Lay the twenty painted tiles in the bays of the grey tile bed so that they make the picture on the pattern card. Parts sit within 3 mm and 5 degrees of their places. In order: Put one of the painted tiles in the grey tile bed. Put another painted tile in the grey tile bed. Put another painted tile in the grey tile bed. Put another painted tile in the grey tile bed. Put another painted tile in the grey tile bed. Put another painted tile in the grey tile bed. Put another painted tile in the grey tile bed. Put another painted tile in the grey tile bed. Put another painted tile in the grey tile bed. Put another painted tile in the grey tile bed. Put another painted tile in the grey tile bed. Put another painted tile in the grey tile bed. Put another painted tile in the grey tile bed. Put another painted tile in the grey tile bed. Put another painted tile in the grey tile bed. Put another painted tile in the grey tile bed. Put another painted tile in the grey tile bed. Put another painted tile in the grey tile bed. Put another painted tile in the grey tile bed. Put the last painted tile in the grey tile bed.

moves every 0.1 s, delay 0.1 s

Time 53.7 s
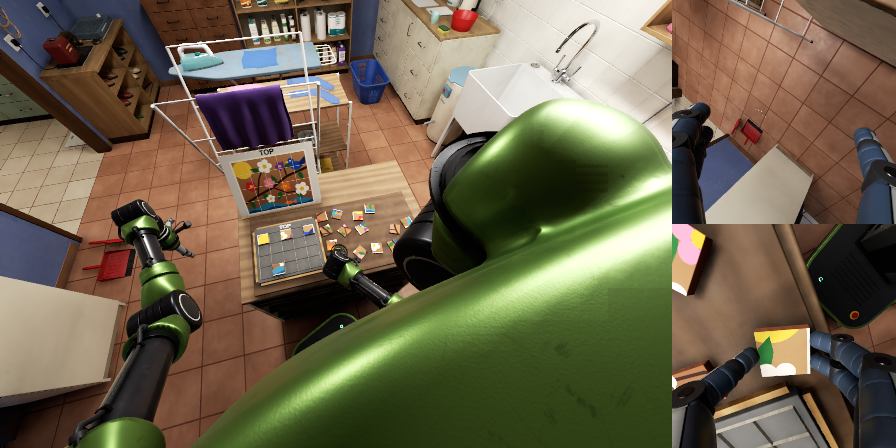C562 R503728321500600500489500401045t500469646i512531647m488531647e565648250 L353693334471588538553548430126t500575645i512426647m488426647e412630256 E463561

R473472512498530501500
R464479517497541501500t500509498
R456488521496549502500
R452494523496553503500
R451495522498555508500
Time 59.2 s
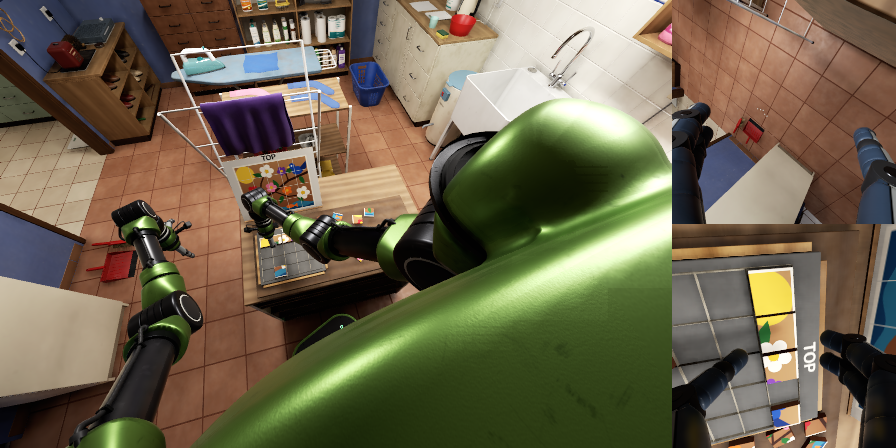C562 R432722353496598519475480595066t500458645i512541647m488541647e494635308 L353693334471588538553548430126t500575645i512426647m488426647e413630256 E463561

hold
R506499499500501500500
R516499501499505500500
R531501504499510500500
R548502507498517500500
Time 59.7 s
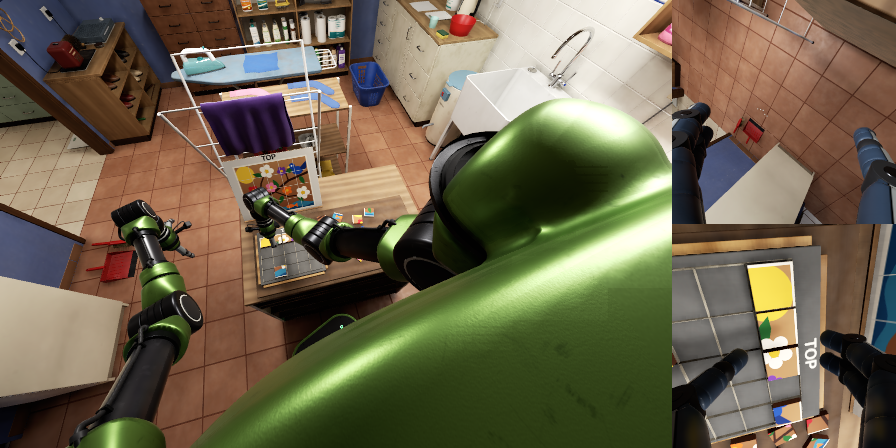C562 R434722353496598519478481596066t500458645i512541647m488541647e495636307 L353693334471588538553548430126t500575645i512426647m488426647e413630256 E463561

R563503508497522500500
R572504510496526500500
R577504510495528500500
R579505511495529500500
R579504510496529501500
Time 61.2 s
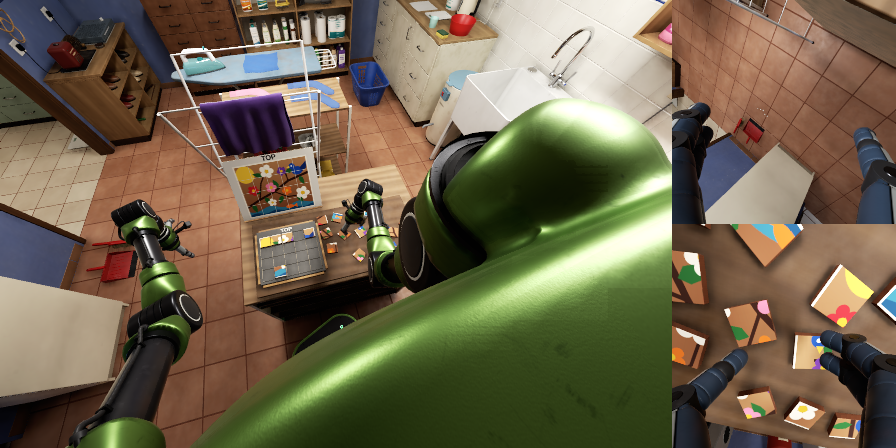C562 R523729367501600501579499562066t500458645i512541647m488541647e538652293 L353693334471588538553548430126t500575645i512426647m488426647e412630256 E463561

R524513502
hold
hold
R500499499
L500499498
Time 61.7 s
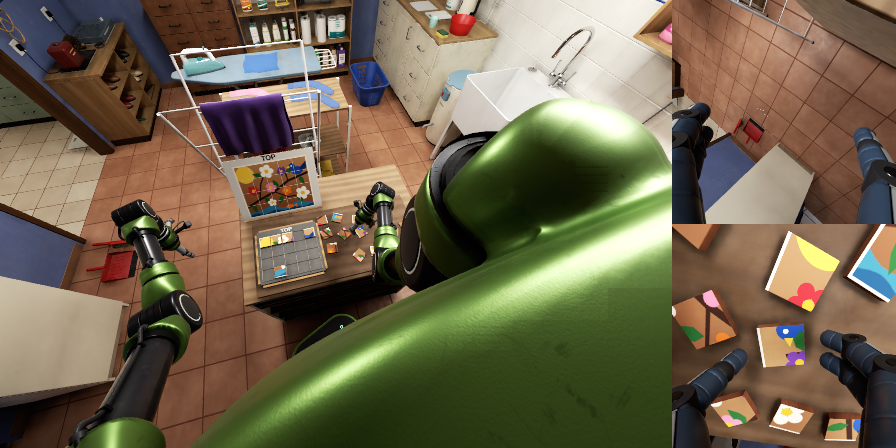C562 R531734368500600500584500554066t500458645i512541647m488541647e540652295 L353693334471588538553548430126t500575645i512426647m488426647e412630256 E463561

hold
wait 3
R499499499
hold
hold
hold
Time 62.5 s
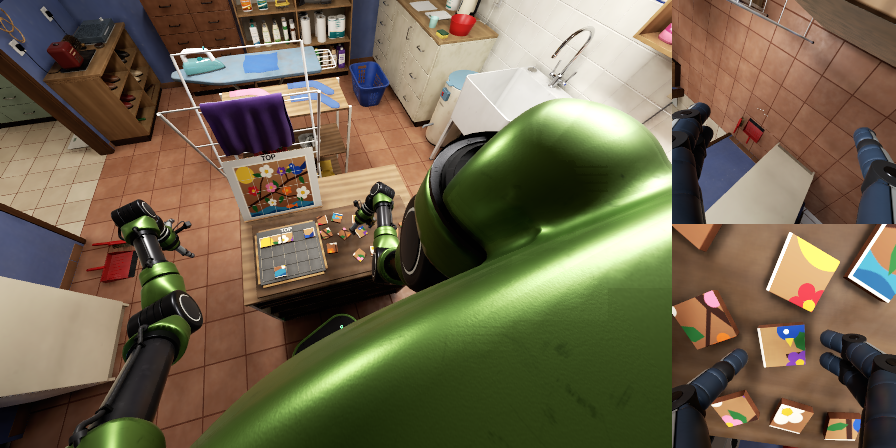C562 R531734368500600500584500554066t500458645i512541647m488541647e540652295 L353693334471588538553548430126t500575645i512426647m488426647e412630256 E463561

R501500497
R502502496500501501500
R502508496
R501514497
R500514498
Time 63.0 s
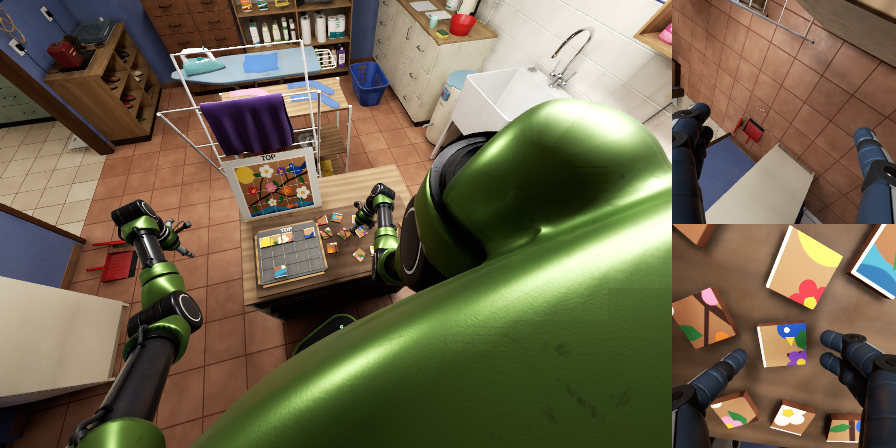C562 R531735367499600500585501553066t500458645i512541647m488541647e540652295 L353693334471588538553548430126t500575645i512426647m488426647e412630256 E463561

R500511499
R500506499
hold
hold
hold
hold
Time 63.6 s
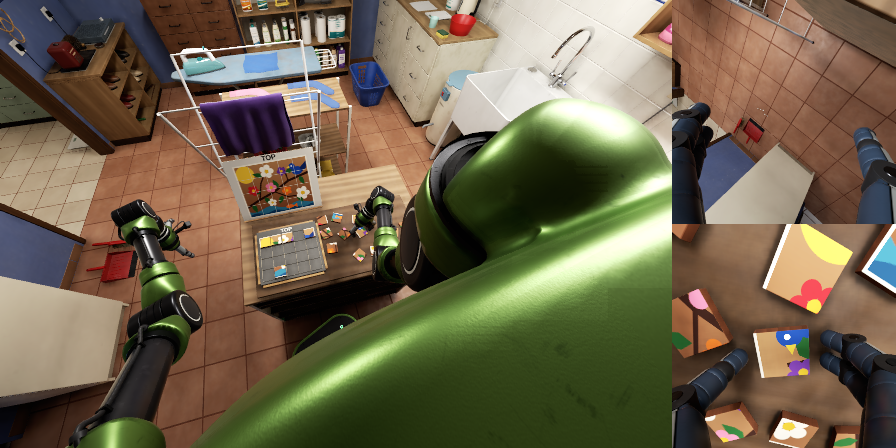C562 R531739367499600500585500553066t500458645i512541647m488541647e541651296 L353693334471588538553548430126t500575645i512426647m488426647e412630256 E463561

Rm500501500
R501500498
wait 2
R500500498500501500500t500505500i500495500m500495500
hold
Rt500505500
R500500499500500500500t500505500i500495500m500495500
Rt500505500i500495500m500495500
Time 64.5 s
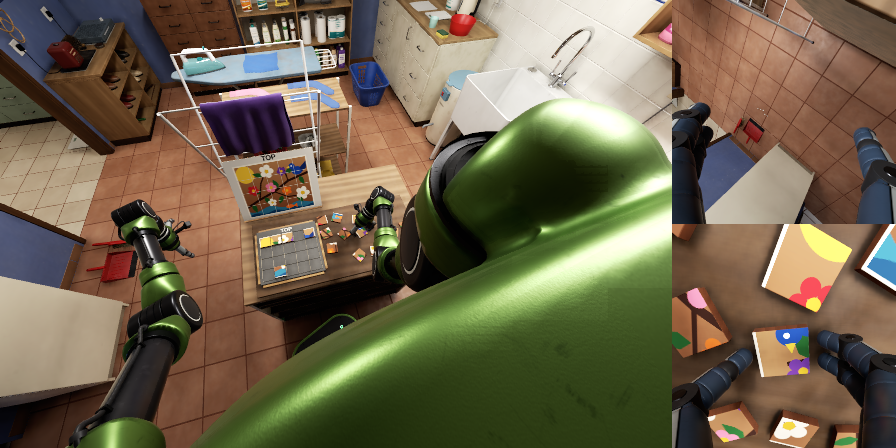C562 R531739367500600500585500552059t500462645i512538647m488539647e540652296 L353693334471588538553548430126t500575645i512426647m488426647e412630256 E463561

Rt500505500i500495500m500495500
Rt500505500i500495500m500495500
Rt500505500i500495500m500495500
Rt500505500i500495500m500495500
R500499498t500505500i500494500m500495500
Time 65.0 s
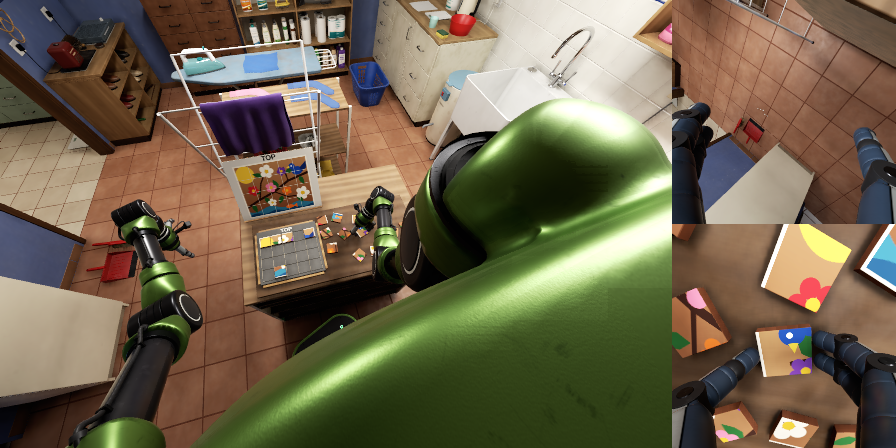C562 R531739367500600500585500553048t500469645i512534647m488535647e540652296 L353693334471588538553548430126t500575645i512426647m488426647e412630256 E463561

R500492498t500499500i500498500m500494500
R499483498502498500500t500501500m500499500
R495471498508491499500t500505499i500497499m500498499
R489463497515481498500t500510498i500495499m500496499
R481464495519468497500t500511497i500493498m500494498
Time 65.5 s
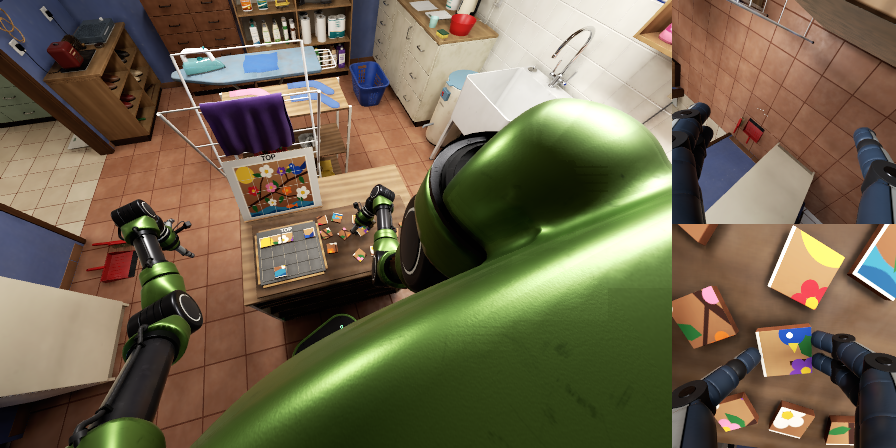C562 R531733367500600504582497557045t500471646i512532647m488533647e540652293 L353693334471588538553548430126t500575645i512426647m488426647e412630255 E463561

R474471494519457495500t500509498m500493499
R469481494517448493500t500509498i500492499m500492499
R466489495515444491500i500492499
R465494496512442490500
R465496496510441489500
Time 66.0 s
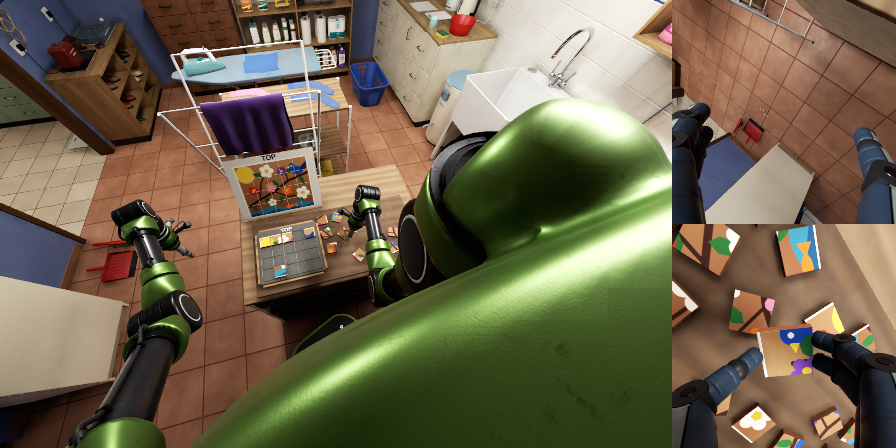C562 R519724366497596529531473591044t500472645i512532647m488533647e538654281 L353693334471588538553548430126t500575645i512426647m488426647e412630256 E463561

R465497496507441488500
R465498495505442487500
R465499496503442486500
R465501496501442485500
R465502497499441485500
